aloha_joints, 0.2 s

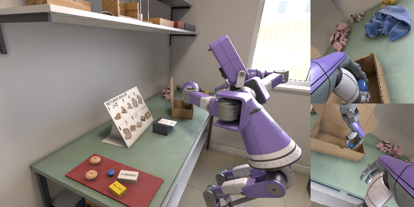R joints 87 124 -56 136 97 -42 16, 351 -390 950, 0 1 -100, 100 8 0, 59, tips 15 10 124, 21 84 125, 4 84 125, -12 84 122. L joints 120 -19 -90 48 67 -57 34, 573 -271 869, 0 1 -100, -77 64 1, 16, tips 15 -29 124, 24 -59 125, 6 -62 125, -10 -42 57. Torso joints 324. Base. Camera -183 1052 1410, 61 -71 -34, -75 -66 2
[2.089, -0.339, -1.563, 0.845, 1.164, -1.001, 0.594, 0.17, 0.015, -0.029, 0.124, 0.024, -0.059, 0.125, 0.006, -0.062, 0.125, -0.010, -0.042, 0.057, 1.524, 2.169, -0.972, 2.366, 1.686, -0.741, 0.284, 0.62, 0.015, 0.010, 0.124, 0.021, 0.084, 0.125, 0.004, 0.084, 0.125, -0.012, 0.084, 0.122, 0.324, 0.000, 0.000, 0.000]

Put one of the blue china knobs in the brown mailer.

[2.012, -0.349, -1.594, 0.804, 1.112, -0.933, 0.590, 0.01, 0.015, -0.034, 0.123, 0.023, -0.057, 0.125, 0.006, -0.057, 0.124, -0.010, -0.042, 0.057, 1.525, 2.169, -0.974, 2.366, 1.687, -0.740, 0.283, 0.62, 0.015, 0.009, 0.124, 0.021, 0.084, 0.125, 0.004, 0.084, 0.126, -0.012, 0.084, 0.122, 0.325, 0.000, 0.000, 0.000]
